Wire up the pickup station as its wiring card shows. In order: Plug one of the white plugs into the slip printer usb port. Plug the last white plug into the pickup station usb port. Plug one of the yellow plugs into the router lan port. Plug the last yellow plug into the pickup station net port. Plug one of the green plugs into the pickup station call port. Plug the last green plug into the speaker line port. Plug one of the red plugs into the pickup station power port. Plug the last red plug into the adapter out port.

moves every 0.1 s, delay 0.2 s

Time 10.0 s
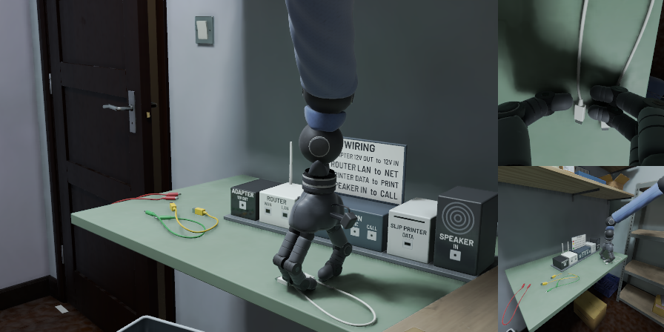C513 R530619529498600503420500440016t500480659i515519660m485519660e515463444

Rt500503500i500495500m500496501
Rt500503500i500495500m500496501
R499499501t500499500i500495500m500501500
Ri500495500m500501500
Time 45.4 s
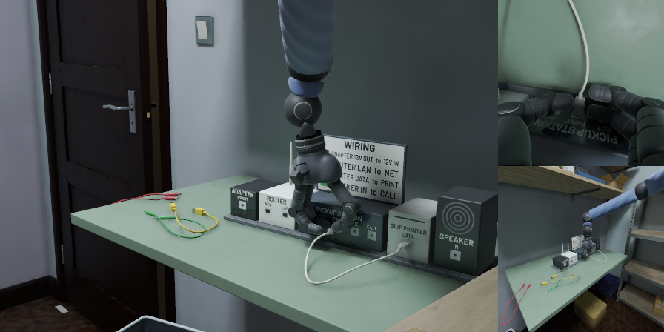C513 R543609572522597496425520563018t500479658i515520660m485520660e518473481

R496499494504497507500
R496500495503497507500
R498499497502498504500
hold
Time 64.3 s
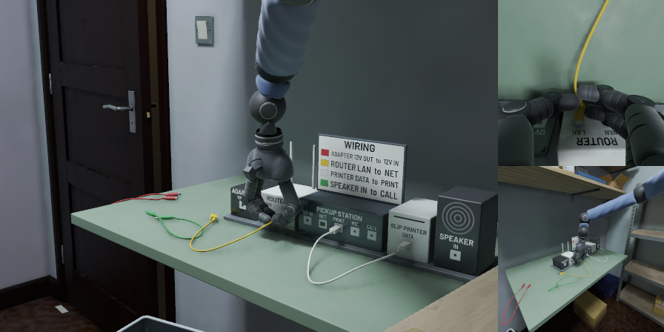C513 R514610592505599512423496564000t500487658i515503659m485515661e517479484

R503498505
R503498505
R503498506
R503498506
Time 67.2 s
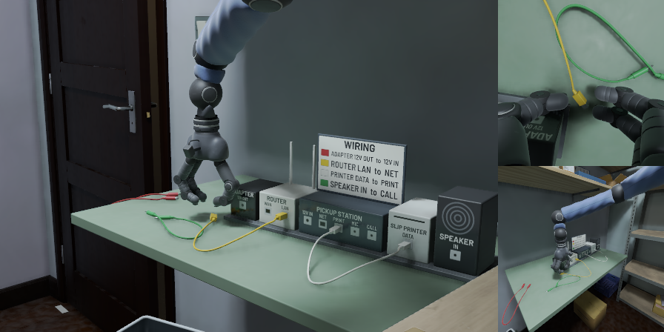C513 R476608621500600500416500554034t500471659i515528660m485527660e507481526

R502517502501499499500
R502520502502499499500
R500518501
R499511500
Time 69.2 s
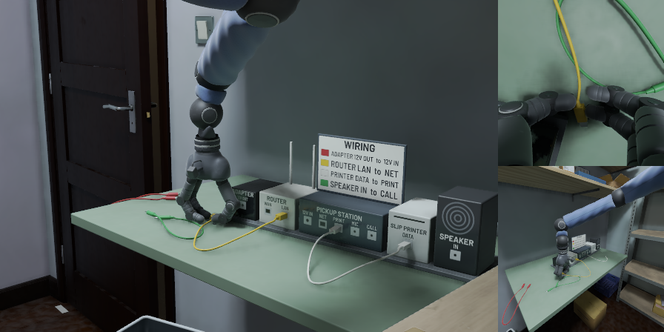C513 R477619620501600502411500546010t500483659i515516660m485516661e506487525

Ri500495500
Ri500495500
Rt500502499i500499499m500499500
Rt500505498i500498498m500496499
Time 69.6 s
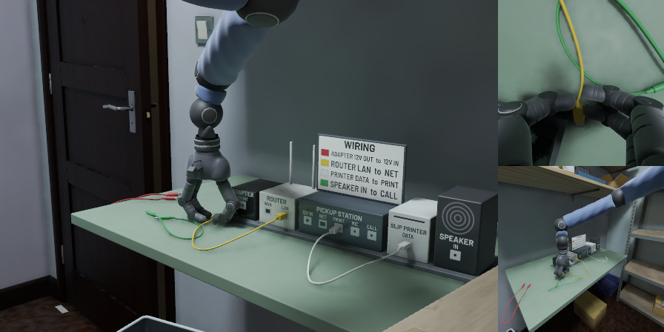C513 R477619620501600502411500546009t500481659i515511660m485515660e506487525

Rt500506500i500495500m500495500
Rt500500501i500496500m500501500
Ri500495500
Rt500502499i500499499m500499499
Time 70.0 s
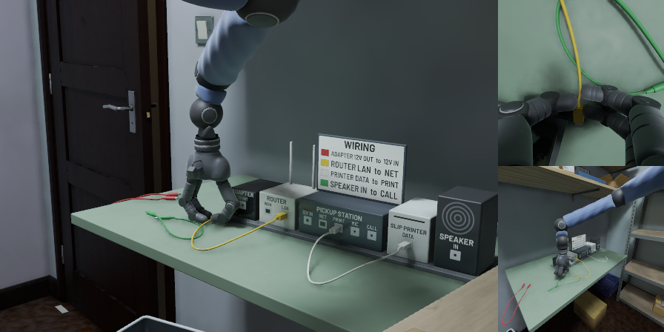C513 R477619620501600502411500546004t500484659i515508661m485513660e506487525

Rt500506497i500497498m500495498
Rt500508496i500496497m500493498
Rt500508496i500495497m500493498
Ri500495497m500494498
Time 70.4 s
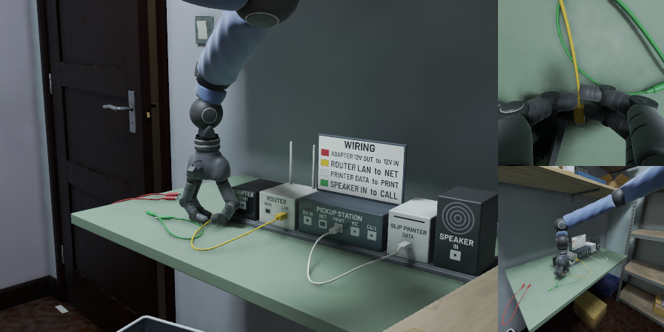C513 R477619620501600502411500546002t500485658i515506660m485513660e506487525

Rt500507497i500495497m500494497
hold
Ri500495497m500493497
hold
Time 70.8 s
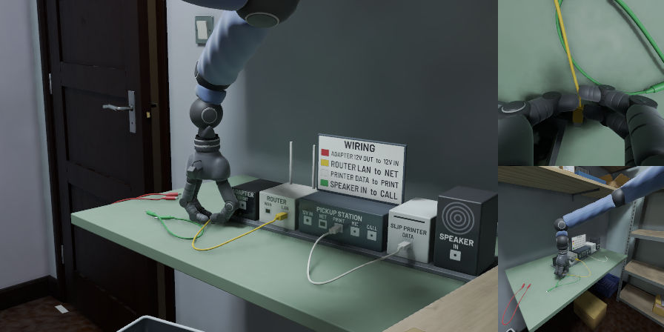C513 R477619620501600502411500546000t500486658i515506660m485513660e506487525

hold
hold
hold
R498493500
R497485498e503490499
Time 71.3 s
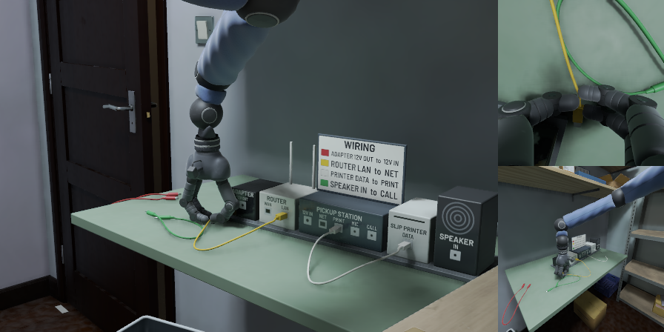C513 R477619620501600502411500546000t500486658i515505659m485513660e506487525

R493474491500501500500
R492467482
R502468470500502500500
R517472460500503500500
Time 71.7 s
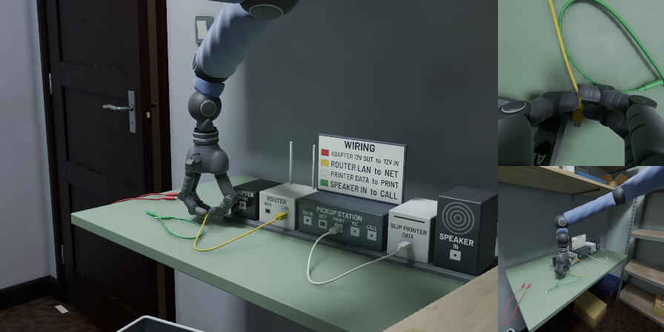C513 R475611617501600503412500547000t500486658i515505659m485513660e509481521

R532480456e515483453
R542488457499502500500e513484451
R546493459499503500500e510489451
R545497459499503500500e507494452
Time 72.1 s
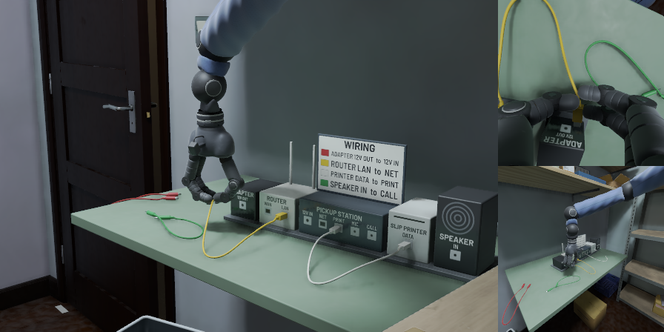C513 R483601602502600503413500549000t500486658i515505659m485513660e515475506

R545498460500502500500e505494453
R546500459500502499500e503496455
R546503459500503499500e501498458
R544507464500503499500e500498468
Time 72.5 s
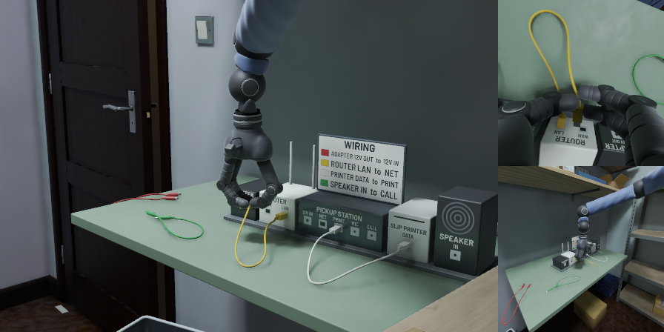C513 R506600582502600503415500553000t500486658i515505659m485513660e518470479

R538514481498505496500e499505491
R531518499496508494500e499511516
R519516509496507494500e499510525
R508511510497505495500
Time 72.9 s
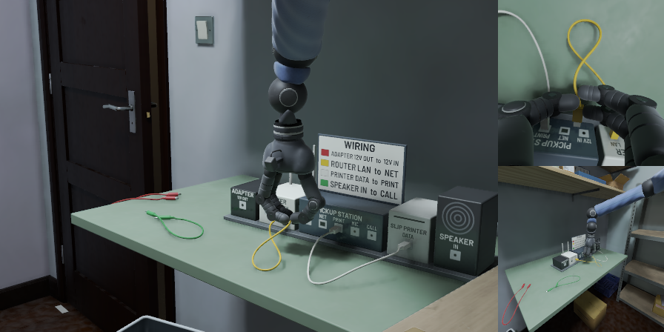C513 R525605569505600501419503559000t500486658i515505659m485513660e518471474

R501504506
hold
R499498500500500499500
hold
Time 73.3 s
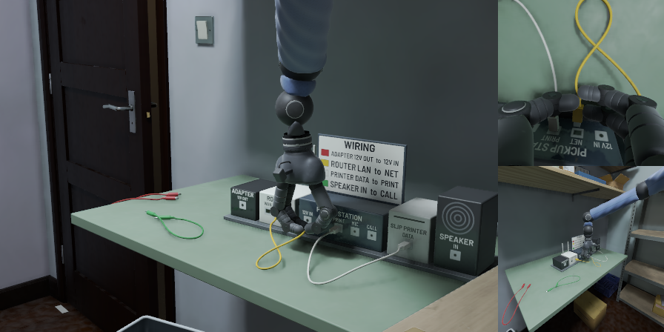C513 R530609572510599497423509563000t500486658i515505659m485513660e518473479

hold
R500498503500500499500
R502497505501499499500
R502497505501498499500
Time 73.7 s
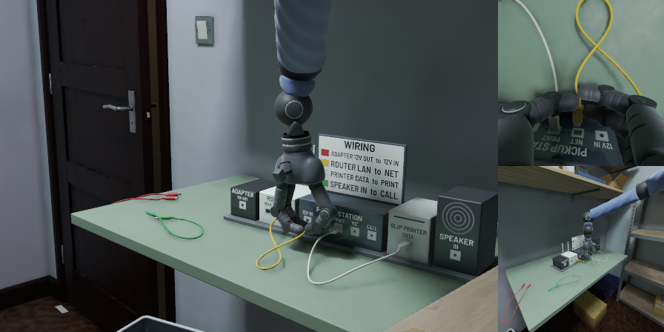C513 R530609572510599497423510563000t500486658i515505659m485513660e518473479

R502497504501498498500
hold
hold
hold
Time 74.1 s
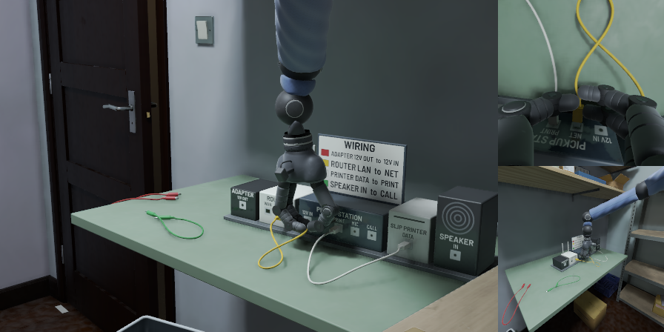C513 R531609574512599499422511562000t500486658i515505659m485513660e518473480

R500500501
R501502503
R501501503
R501499503
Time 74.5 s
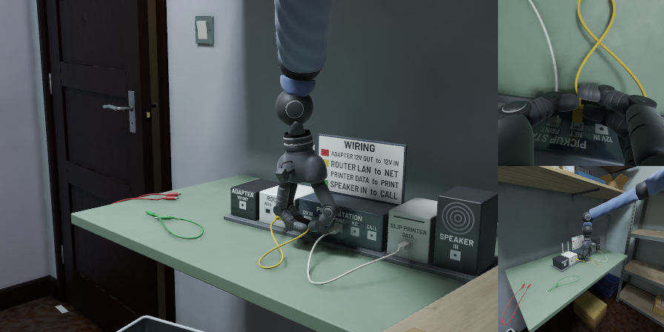C513 R532610575513599499422511562000t500486658i515505659m485513660e518473481

R501497503
R502497504
R502498505
R502498506
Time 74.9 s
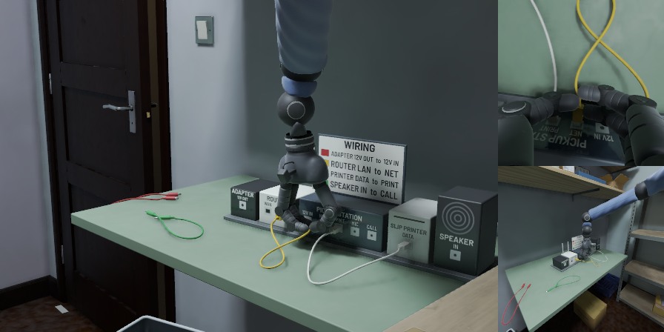C513 R533610576513599499422511562000t500486658i515505659m485513660e518473481

R503498506
R503498506
R502498504
R501498503
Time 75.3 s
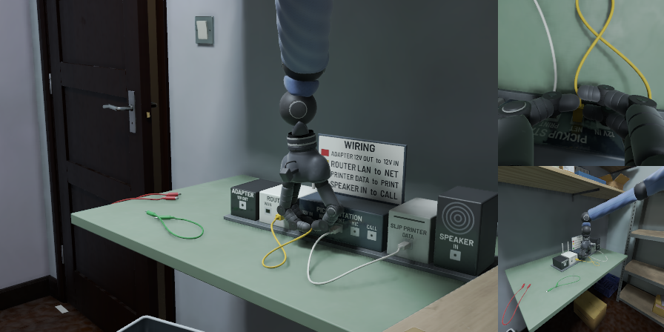C513 R534610577513599499422511562000t500487658i515505659m485513660e518474483

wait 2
R499498501t500505497i500498498m500494497
R498498500t500498499i500506500m500501498
Rt500490502i500516501m500509500
R498497500t500488501i500518501m500511500
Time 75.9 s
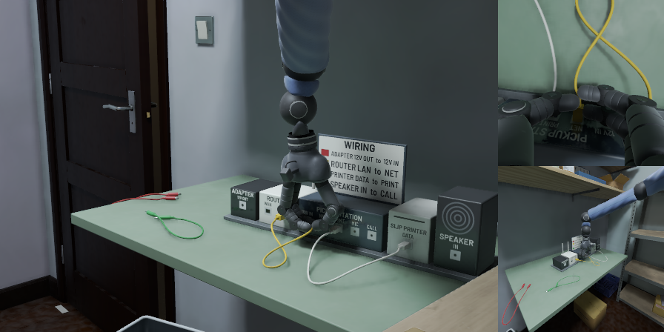C513 R534610577513599499422511562000t500487658i515505659m485513660e518474483

R496493497t500489501i500515501m500510501
R493487495
R487479494500498501500t500499500i500503500m500502500
R479476496500495501500e502487492
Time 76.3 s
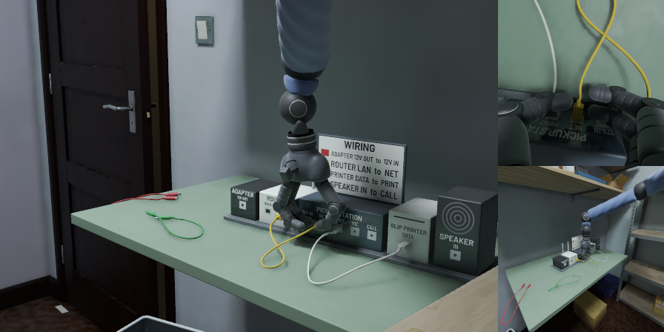C513 R534609577513599499422511562023t500476659i515521660m485522660e518473482

R467483509500488501500e501491506
R457493524499481502500e500497520
R451500532499477502500e498503531
R450501534499477502500e497504532
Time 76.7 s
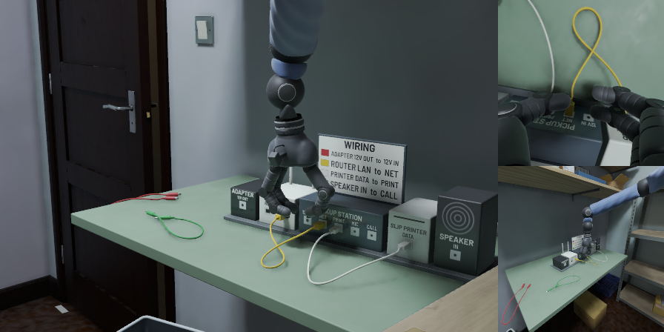C513 R525600577512599501416510554027t500474659i515524660m485524660e519468480

R450500533499477502500e496504534
R450500532499477502500e495504535
R450500532499477502500e493503539
R450500533499476502500e491503542
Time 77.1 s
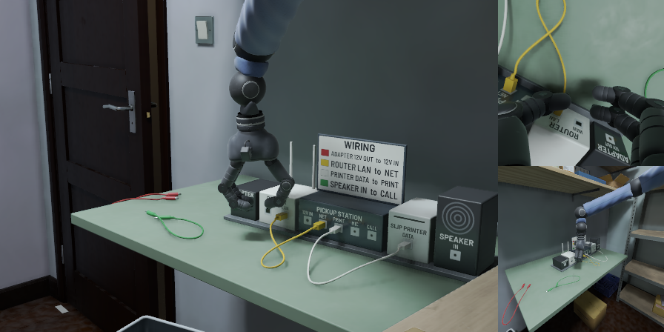C513 R503601592508600503402508521027t500474659i515524660m485524660e517469494

R450500534499476502500e490503541
R450500533499477502500e488503542
R450500533498477502500e485503546
R450501533498477501500e482503548
